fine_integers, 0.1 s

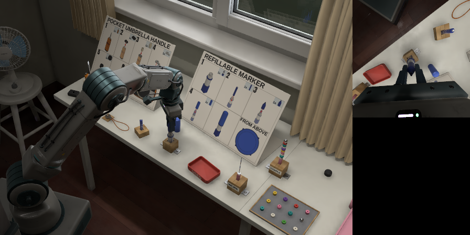R 540 -295 826, 0 -1 -100, 79 61 0, 20. Camera -590 -659 1887, 73 22 -65, 29 -96 0
53956,-29459,82608,13874,28120,-61,1997

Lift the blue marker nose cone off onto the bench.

53971,-29472,82783,13994,28063,-70,1420
